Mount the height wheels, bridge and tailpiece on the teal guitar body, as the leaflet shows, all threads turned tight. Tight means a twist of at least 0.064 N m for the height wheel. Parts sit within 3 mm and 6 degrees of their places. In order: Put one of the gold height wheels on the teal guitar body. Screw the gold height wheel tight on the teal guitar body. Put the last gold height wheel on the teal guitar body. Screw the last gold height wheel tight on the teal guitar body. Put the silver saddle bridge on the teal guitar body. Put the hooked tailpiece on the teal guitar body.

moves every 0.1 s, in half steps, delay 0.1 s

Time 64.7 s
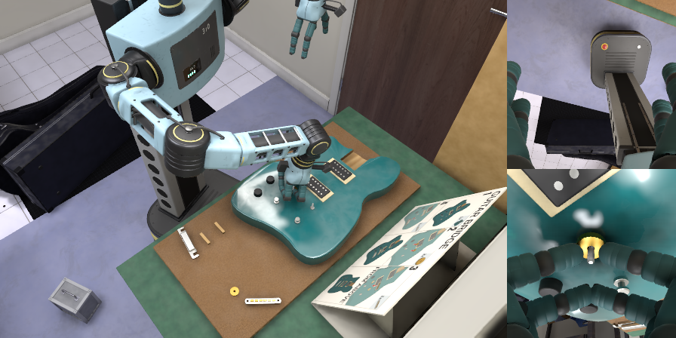C553 R522736416475597502490500400010t519487609i519513609m481505607r481494607e465664392 L540677504500600500448500415112t519566631i519434631m481434631r481566631e536636579

R509500521500654500500
R513500518500654500500
R516500516500654500500e464496477
R519500509502654500500e462490475
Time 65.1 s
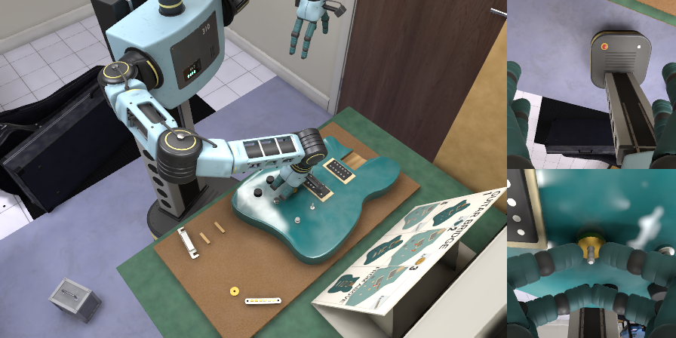C553 R524736420485597520417499444010t519487608i519513609m481505607r481494607e460664388 L540677504500600500448500415112t519566631i519434631m481434631r481566631e536637579

R521500505502654498500e462482477
R522502499502654498500
R522502495500654498500
R519502489502654500500
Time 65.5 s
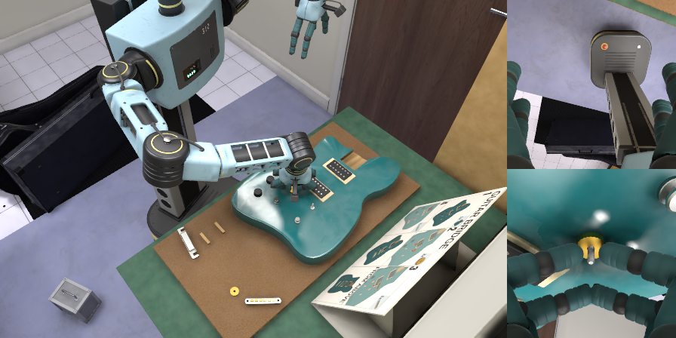C553 R529736420507597524404500527010t519487608i519513609m481505607r481494607e454661385 L540677504500600500448500415112t519566631i519434631m481434631r481566631e536637579

R516502486502656500500
R514502482502656500500
R509502479500654498500e514466512
R503502477500654498500e521466517
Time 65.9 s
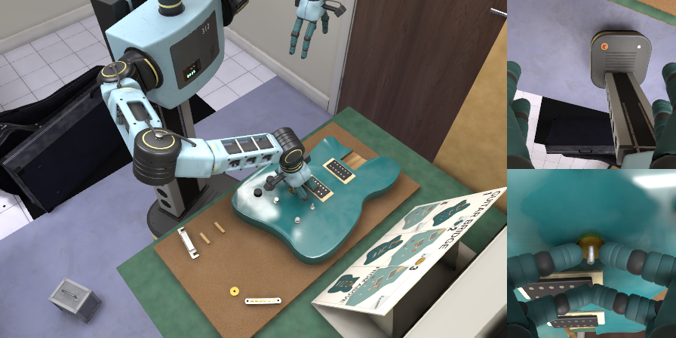C553 R532736418523597510460500591010t519487608i519513609m481505607r481494607e453656384 L540677504500600500448500415112t519566631i519434631m481434631r481566631e536637579

R499502476500650498500
R495502478500634498500
R494502483500610498500
R494502489498570498500
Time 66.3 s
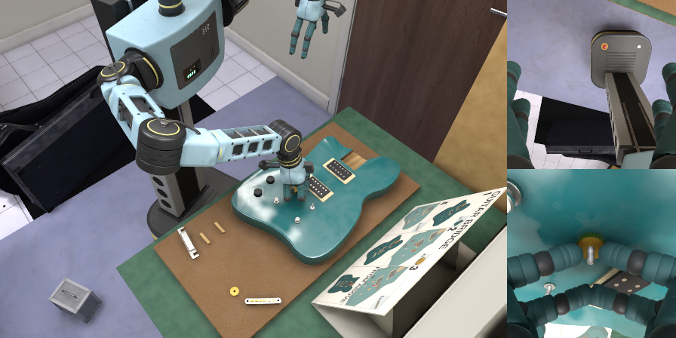C553 R532736414523597491539500592010t519487608i519513609m481505607r481494607e457653387 L540677504500600500448500415112t519566631i519434631m481434631r481566631e536637579

hold
R497502496498514500500
hold
hold
